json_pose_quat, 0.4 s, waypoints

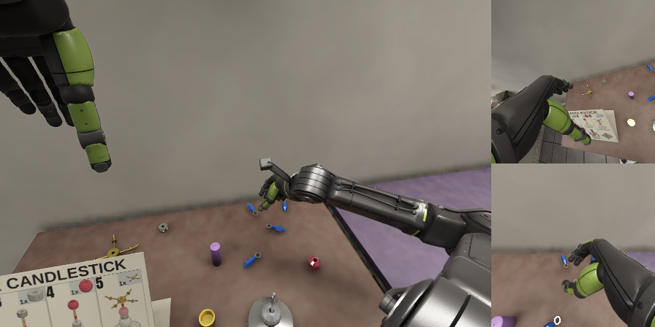R 460 -384 148, 35 33 -87, 68 -73 0, 40, tips 15 20 124, 24 74 125, 6 74 125, -10 40 66, -21 39 59. L 358 -50 514, 0 0 -100, -100 0 0, 96, tips 15 12 123, 21 -106 124, 4 -106 125, -13 -107 122, -28 -104 102. Base. Camera 92 -55 624, 66 -48 -58, -59 -81 0
{"right": {"position": [0.460, -0.384, 0.148], "rotation": [0.094, -0.901, -0.355, -0.232], "gripper": 0.040, "thumb": [0.015, 0.020, 0.124], "index": [0.024, 0.074, 0.125], "middle": [0.006, 0.074, 0.125], "ring": [-0.010, 0.040, 0.066], "little": [-0.021, 0.039, 0.059]}, "left": {"position": [0.358, -0.050, 0.514], "rotation": [0.000, -0.707, 0.707, 0.001], "gripper": 0.096, "thumb": [0.015, 0.012, 0.123], "index": [0.021, -0.106, 0.124], "middle": [0.004, -0.106, 0.125], "ring": [-0.013, -0.107, 0.122], "little": [-0.028, -0.104, 0.102]}, "base": [0.000, 0.000, 0.000]}

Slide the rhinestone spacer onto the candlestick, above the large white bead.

{"right": {"position": [0.537, -0.267, 0.106], "rotation": [0.119, -0.865, -0.418, -0.249], "thumb": [0.015, 0.019, 0.124], "index": [0.023, 0.075, 0.125], "middle": [0.006, 0.075, 0.125], "ring": [-0.010, 0.040, 0.067]}, "left": {"position": [0.358, -0.050, 0.513], "rotation": [0.000, -0.707, 0.707, 0.000]}, "base": [0.000, 0.000, 0.001]}
